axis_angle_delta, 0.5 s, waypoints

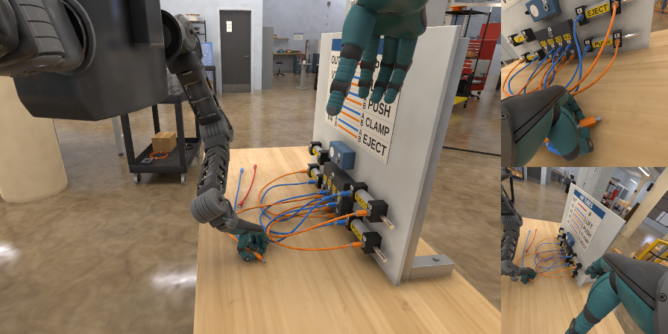R 512 -244 513, -17 7 -98, 39 92 0, 96, tips 15 -12 123, 21 106 124, 4 106 125, -13 107 122. L 328 62 -1, 23 -15 -96, -56 -83 0, 3, tips 17 -34 106, 18 -61 108, 6 -43 74, -10 -40 66. Base. Camera 478 -629 575, -22 90 -38, 97 24 0

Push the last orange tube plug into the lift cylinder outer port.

right position: 0.0 0.0 0.0; thumb: 0.0 0.0 0.0
left position: 0.0 0.0 0.0; gripper: 0.0; thumb: 0.3 -2.0 -1.3; index: 0.4 2.1 -1.3; middle: 0.0 0.0 -0.4; ring: 0.0 0.0 -0.3
